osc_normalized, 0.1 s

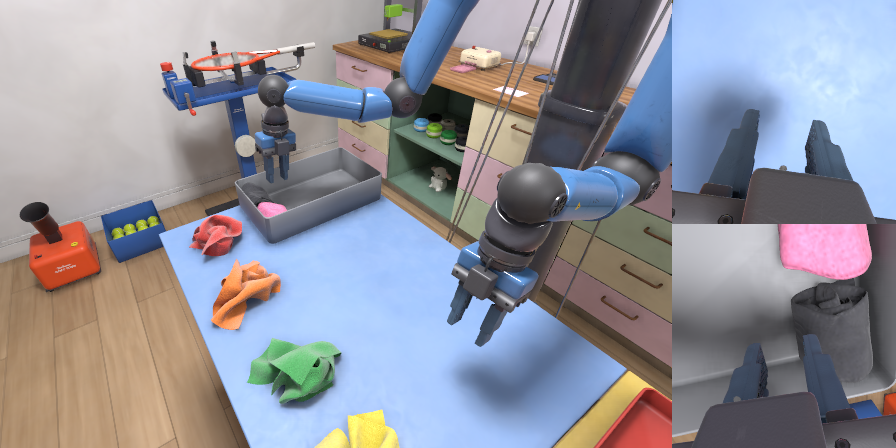R 511 -420 100, 11 0 -99, 99 0 11, 32. L 498 220 133, 26 3 -97, 9 -100 -1, 40. Base. Camera 850 402 607, -42 -66 -62, -83 56 -3

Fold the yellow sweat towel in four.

[0.030, 0.026, 0.054, 0.004, 0.011, -0.013, -0.37, 0.000, 0.000, 0.000, 0.000, 0.000, 0.000, 0.15, 0.000, 0.000, 0.000]
